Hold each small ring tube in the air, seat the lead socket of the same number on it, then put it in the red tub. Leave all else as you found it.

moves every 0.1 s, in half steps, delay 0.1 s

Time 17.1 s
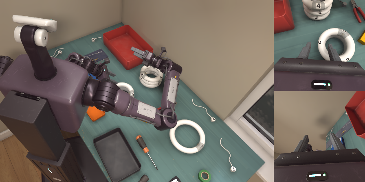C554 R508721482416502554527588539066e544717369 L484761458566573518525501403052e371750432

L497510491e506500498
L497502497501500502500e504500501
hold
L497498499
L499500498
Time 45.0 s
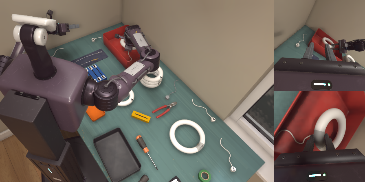C554 R505767535501587549519451585030e526687431 L422722531574531560567453442033e339741435

R510528503
R509518501
R504510501
hold
R501500497
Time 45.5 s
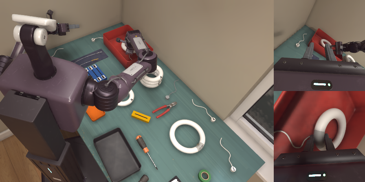C554 R507775537501587550519451585030e523691432 L422722531574531560567453442033e339741435

hold
hold
R499498498500502500514
hold
hold
hold
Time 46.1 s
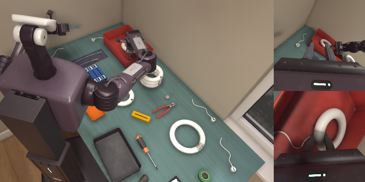C554 R507775537501587549520451585030e523691433 L422722531574531560567453442033e339741435

hold
hold
R501496496
R500492494
R499484492
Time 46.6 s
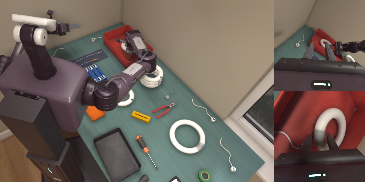C554 R507775537501587549520451585044e523691433 L422722531574531560567453442033e339741435

R501466489
R501446489
R501420491
R498402494
R499392498
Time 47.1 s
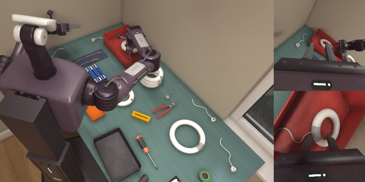C554 R507763535501587550520451585044e527685430 L422722531574531560567453442033e339741435

R499398498
R499420498
R501448497
R501476497
hold
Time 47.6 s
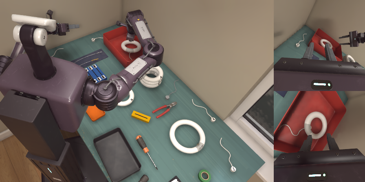C554 R507740535501587550520451585044e528675429 L422722531574531560567453442033e339741435

hold
R499498496 L509500489501502502519
L517502477503506501500
L535504460506510504500
L551508444506516506500
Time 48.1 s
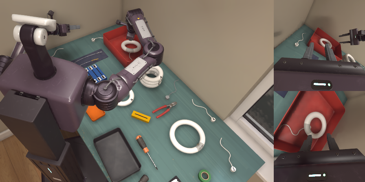C554 R507739535501587550520451585044e528674429 L424723529575531558566454441037e339741434

L563510432509520508500e514512493
L571512425511522509500
L576514421511524509500
L576512419511524509500
L574512420510524509500e525508504
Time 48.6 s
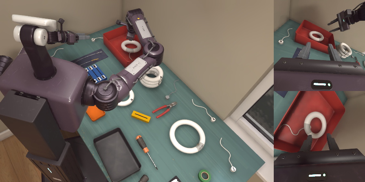C554 R507739535501587550520451585044e528675429 L441726511582532547556464426052e341744432

L572514420510524511500e530508507
L568518422508520512500e530508507
L564522423506516513500e529508505
L555532426501508516500e531508504
L544542432497498522500e532508502
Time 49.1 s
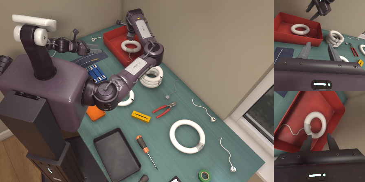C554 R507739535501587550520451585044e528675429 L462732488586540532543477413052e350747432

L534550433495490527500e538510500
L528554435491486530500e544512498
L525558437491482530500e551512495
L525558437491482530500e555512494
L525558437490482531500
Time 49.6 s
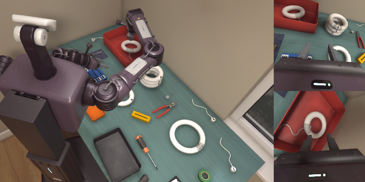C554 R507739535501587550520451585044e528675429 L471747470568563538558485420052e361750430

L525556437491482530500
L525560437493486528500
L525562443493490523500
L524558452494494519500
L520550459496496514500
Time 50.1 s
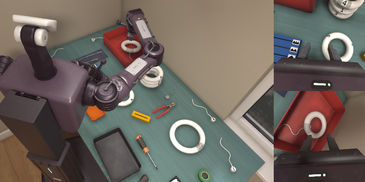C554 R508739535501587550520451585044e528675429 L478763454544580541570497429052e375750431

L514536472498498507500
L507522485499502504500
L502510493499502503500
hold
hold
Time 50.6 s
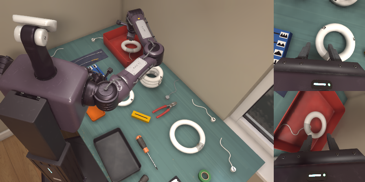C554 R508739535501587550520451585044e528675429 L481770449539583540571500430052e377749433

hold
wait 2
L495500498
hold
L497498499
hold
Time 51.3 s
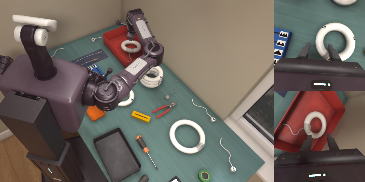C554 R508739535501587550520451585044e528675429 L481771449539583540571500430052e377749432

hold
L501506502
L504514505
L508522510
L511526513
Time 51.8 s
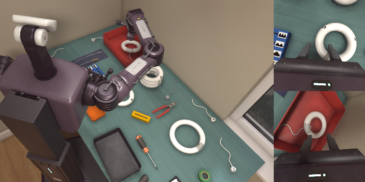C554 R508739535501587550520451585044e528675429 L482774450539583540571500430052e377747436

L512528515
L512528515
L510524511499500498500
L506516506
L501506502
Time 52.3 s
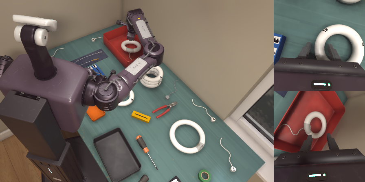C554 R508739535501587550520451585044e528675429 L486781454539583539571500430052e378743442

hold
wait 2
R499498498500500500522 L497500499500500500460
L497500499500500500460
L499498498500500500460
L499498498
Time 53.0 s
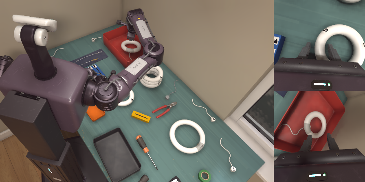C554 R508739535501587550520451585044e528675429 L486781454539583539571500430051e378743442

L497498499502500499464
hold
hold
R494496496501498504500 L497492499
R494494494503496508500 L497480499
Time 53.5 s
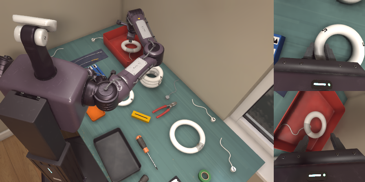C554 R508739535501587550520451585066e528675429 L486781454539583540571500430031e378743442

R494488489505494513500 L499462498499500498500
R490482484505490521500 L499450498499500496500
R489480481507488527500 L497442503497496491500
R487478479509488531500 L494442508497492484500
R486476477507486532500 L492450513494490477500
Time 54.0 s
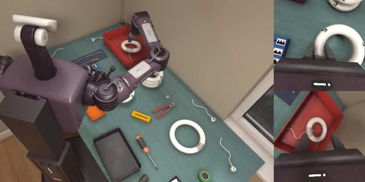C554 R506736532481582553522451584066e536678421 L486769454543582539572495431031e379747436

R486476477507486532500 L489458517494490470500
R485476480509486533500 L488460519493488468500
R487474479509486533500 L489460518493488467500e443486526
R488472477507486532500 L489460518492488465500e441482525
R490472476507486532500 L487460517492486465500e441476527
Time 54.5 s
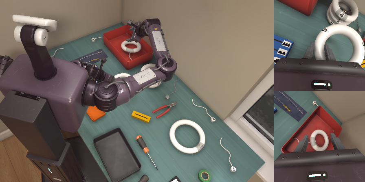C554 R503730527453569555526451584066e542682413 L484759459558571539575473439031e368745440

R488474477509488533500 L488460519493486467500e445476523
R490474476509488533500 L488460519493488467500e449478518
R490474476509486531500 L487460517493488467500
R490472476509486531500 L488460519492488465500
R490470476507486533500 L486462520492488465500
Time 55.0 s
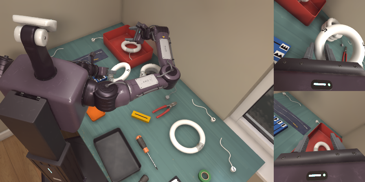C554 R501723521429547552530453583066e545687406 L481748464573554543568445452031e353739446

R489472474507486533500 L484460520493486467500
R489472474509486531500 L485460518493486467500
R490474472509486531500 L486460520493486467500
R484478465509488531500 L484462529493486467500
R479486457507488533500 L485460535493488467500
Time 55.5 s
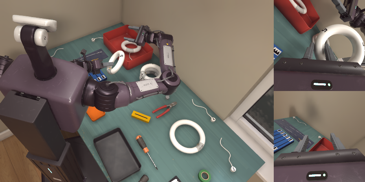C554 R498716514412519544532456584066e546694403 L477738470581532549552422465031e344738444

R474492448507486533500 L486462545493488467500
R468498443509486531500 L487464553492486465500
R465500440509486531500 L487464560493486467500
R467500440509486533500 L485466560491488467500
R468500439507486533500 L485466562491488467500
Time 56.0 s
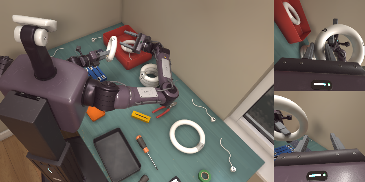C554 R491714499406486532535460585066e545709392 L474727485581508558526406478031e342739440

R468500439507486532500 L485466562493486467500
R470500445508488529500 L485468556493488468500
R475500452507490525500 L486472545495490474500
R482498466506492517500 L488480534496492482500
R488498479504494511500 L492488520496496489500
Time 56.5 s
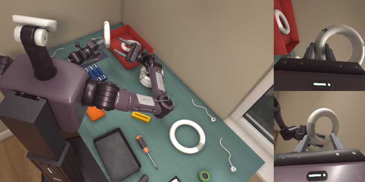C554 R484715486410461521536464586066e542719386 L471719500575492566502401486031e345741440

R494500489 L496494508498498494500
hold
hold
hold
hold
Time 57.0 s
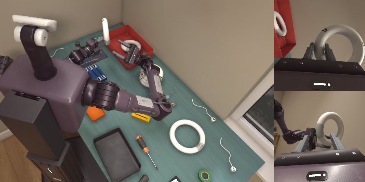C554 R483715483412457518535464587066e540722385 L471718503573490568497401487031e347742440

hold
R496498499
R494498500
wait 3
R489494499
R479488501
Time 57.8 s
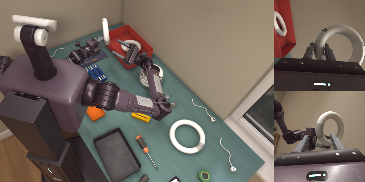C554 R482715483412457518535464587066e540722385 L471718503573490568498401487031e347742440

R469484502
R461480505
R458480506
R460480505497502499500
R468482505
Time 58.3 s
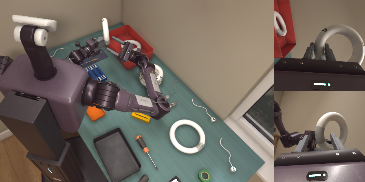C554 R473710485412457518535465587066e539723387 L471718503573490568498401487031e347742440

R477486501e489510510
R487494500e491508510
L497498499
hold
hold
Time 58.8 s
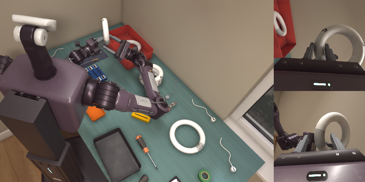C554 R470708486412457519536465587066e538724388 L471718503573490568498401487031e347741439

R497498499500500500460
R497498499500500500460
R497498497500500500460
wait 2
R497498499502500499460
R497498499502500499460
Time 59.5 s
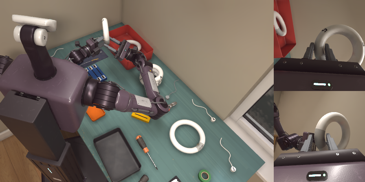C554 R470708486412457519536465587033e538724388 L471718503573490567498401487031e347741439

hold
hold
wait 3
L497498499500500500517
hold
hold
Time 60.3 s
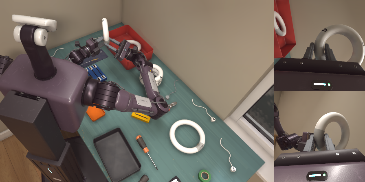C554 R469708486412457519536465586029e538724388 L470718503573489567497401487031e346741439

hold
hold
R499498498500500500500
L496500495
L490500491
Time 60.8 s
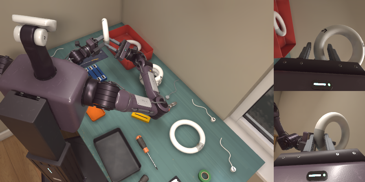C554 R470708486412457519536465587029e538724388 L470718503573489567497401487048e347741439

L479502482
L466502474
L456502477501500504500
L448504497504502511500
L445504523504506518500
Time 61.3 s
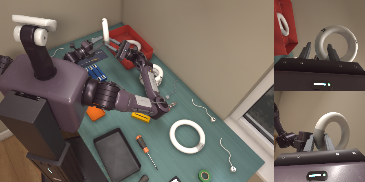C554 R470708486412457519536465587029e538724388 L463719498574491567500401486048e339740436

L444502553507508525500
L444500572508508529500
L443500579509508531500
L443500579509508533500
L441500580509508533500
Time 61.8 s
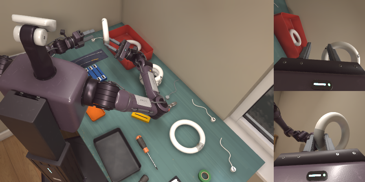C554 R469708486412457519536465587029e538724388 L448720516578506562524405478048e324724442

L448506575507510532500
L458514567507510532500
L472524554509508533500
L486536541510508535500
L496544531509510533500
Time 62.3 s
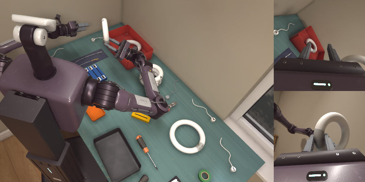C554 R469708486412457519536465587029e538724388 L436725534579525556549419468048e320713449

L499548528509510533500
L501550527508508535500
L500550525508508535500
L500550525509508533500
L500550525509508533500
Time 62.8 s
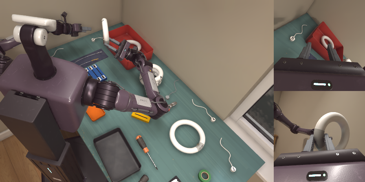C554 R469708486412457519536465587029e538724388 L436738543572545553568441457048e327710456

L500548525509508533500
L499548528509508533500
L499548528509508533500
L499548528509508533500
L497550528507508533500
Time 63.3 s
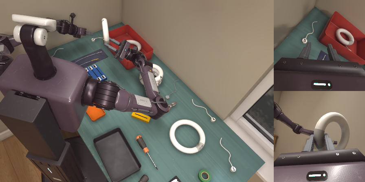C554 R469708486412457519536465587029e538724388 L437753551560561552578469446048e337708463

L493554530507508533500
L490554531509508531500
L487552530509506526500
L488544525507504521500
L489528517505504513500
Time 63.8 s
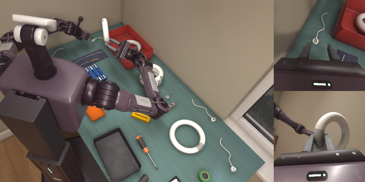C554 R470708486412457519536465587029e538724388 L435768560545572553579496439048e349706469

L492514507502502506500
L496504501501500502500
hold
hold
hold
L501506502500506500500
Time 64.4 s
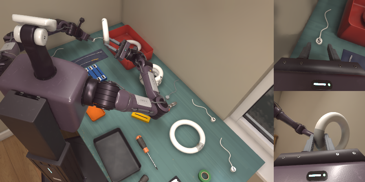C554 R469708486412457519536465587029e538724388 L434771562542573554578500438048e353706470

L503514508500514500500
L508520512500518500500
L512522517500516500500
L514524516500510500500
L516524516
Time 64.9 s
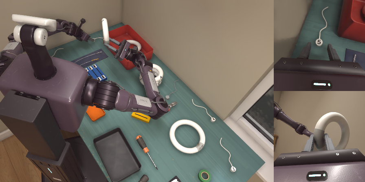C554 R469708486412457519536465587029e538724388 L436775565548573548571500429048e360706471

L512520511
L508512506
L503506501
hold
hold
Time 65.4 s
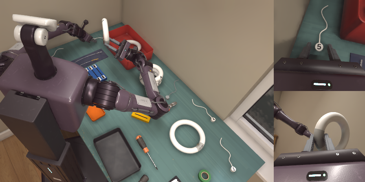C554 R470708486412457519536465587029e538724388 L439780568549574547570500428048e370706472

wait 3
L498496494
hold
hold
L496498495
hold
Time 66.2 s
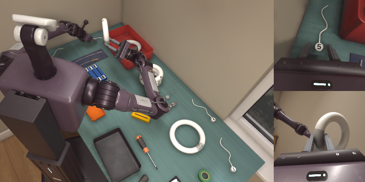C554 R470708486412457519536465587029e538724388 L439780568549573547570500428048e370706472

L499498496500500500460
L499498496500500500460
L499496496500500500460
hold
L498496494500500500460
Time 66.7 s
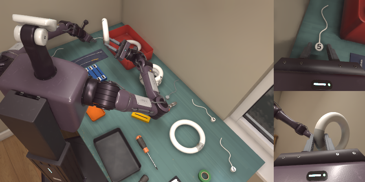C554 R470708486412457519536465587029e538724388 L439780568548574547570500428037e370706472

L498498494500500500470
hold
hold
L497496497
R497496497 L497490497
R494494494501502502500 L497480497
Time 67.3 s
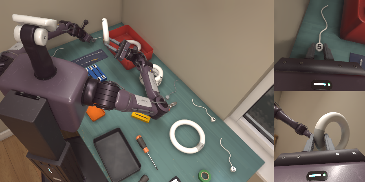C554 R469708486412457519536465587029e538724388 L439780568548574547570500428024e369706472

R492492490499502504500 L498462494
R490490489500504506500 L497446492
R487488486500504506500 L497432484499502496500
R486488484498504507500 L498428471494502494500
R488486483499506509500 L498426452488502489500
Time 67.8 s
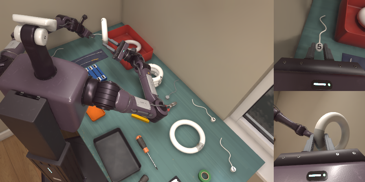C554 R467706484414453522540467586029e536727384 L439767566550573546570498428024e363703473

R488486483499506509500 L497428436485502486500
R488486483501504508500 L495430424481504483500
R487486486501506508500 L497432417479504482500
R487488486499506509500 L498432414477504483500
R488488483499506509500 L498430414477504483500
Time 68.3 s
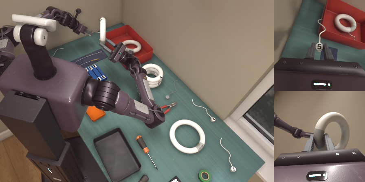C554 R464703480420447527547472584029e534731379 L438748547560572534567478429024e346699470

R490486482499504509500 L498430414479504482500
R488486485499504509500 L498430414479506482500
R488486485501506508500 L496430415479506482500
R488488485501506508500 L497428417479504482500
R488488483499506509500 L499428416477504483500
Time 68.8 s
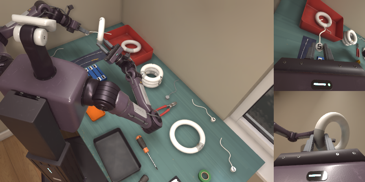C554 R461700476426441532553476581029e531734373 L437729525573566518559454433024e333698465

R488486483499506509500 L498428414477504483500
R490488482501504508500 L498428414479506482500
R490488482501504508500 L499428416479506482500
R488486485499506509500 L499428416479504482500
R488486485499506509500 L498426414479504482500
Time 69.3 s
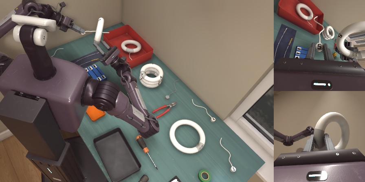C554 R458696472433435536560483578029e527738367 L436707500584555503546432444024e322697457

R490488482499504509500 L496426415479504482500
R490488482498504507500 L497426417479504482500
R491488486500506506500 L499428418479506482500
R492490488500504506500 L502432421479506482500
R495494491499502504500 L510446431482504485500
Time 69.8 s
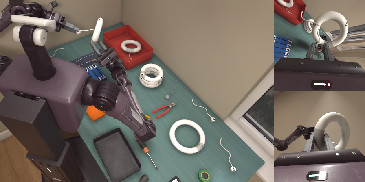C554 R455694469439431540564487576029e524740364 L435690480591541491534417456024e315696451

R497494492501502502500 L518466441488502489500
L529486456493502492500
L534502471
L528508484
L516506492
